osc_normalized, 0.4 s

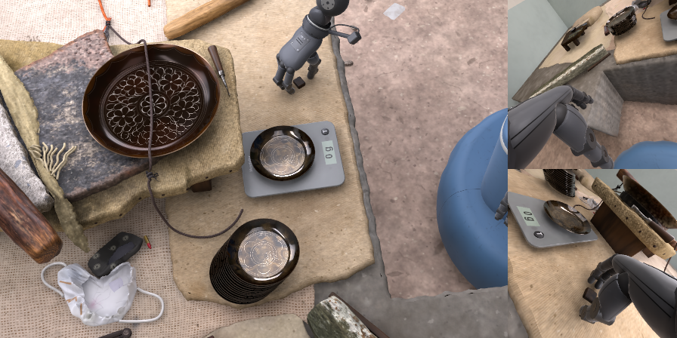R 266 -606 16, 0 0 -100, 95 -31 0, 43, tips 17 15 124, 26 75 125, 6 75 124, -13 40 67. L 285 -43 111, -7 0 -100, -100 0 7, 96, tips 17 13 122, 29 -106 123, 6 -107 125, -18 -107 121. Camera 1073 64 1420, -34 -37 -86, -63 77 -8

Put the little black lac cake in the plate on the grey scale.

[0.000, 0.000, 0.000, 0.000, 0.000, 0.000, 0.36, -0.001, 0.023, 0.000, -0.003, -0.031, 0.001, 0.000, -0.031, 0.000, 0.000, 0.000, 0.000, 0.000, 0.000, 0.000, 0.000, 0.000, 0.000, -1.00, 0.000, 0.000, 0.000, 0.000, 0.000, 0.000, 0.000, 0.000, 0.000, 0.000, 0.000, 0.000]
